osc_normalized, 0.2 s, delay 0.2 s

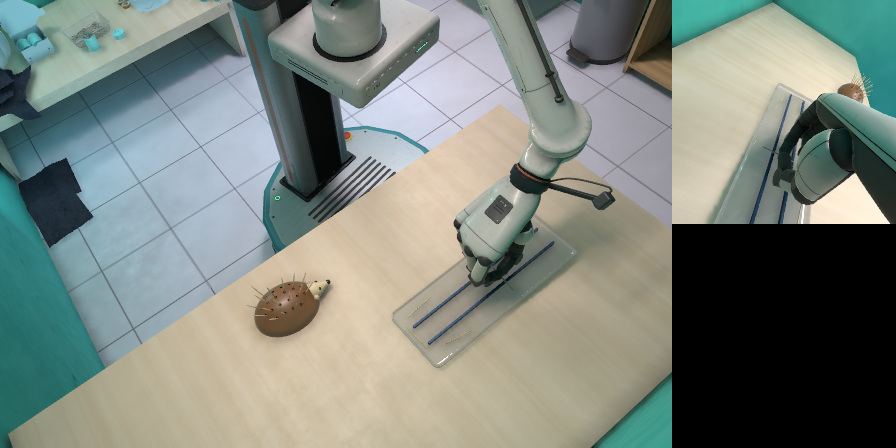R 641 -248 27, 13 1 -99, -26 -96 -4, 0, tips 24 58 154, 27 74 156, 10 63 94, -14 60 83, -31 57 76. Base. Camera 821 -728 954, -44 34 -83, 73 68 -11

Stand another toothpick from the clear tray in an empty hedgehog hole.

[-0.002, -0.003, -0.028, 0.000, 0.000, 0.000, 1.00, 0.000, 0.012, -0.005, 0.001, -0.007, -0.006, 0.000, 0.000, 0.000, 0.000, 0.000, 0.000, 0.000, 0.000, 0.000, 0.000, 0.000, 0.000]
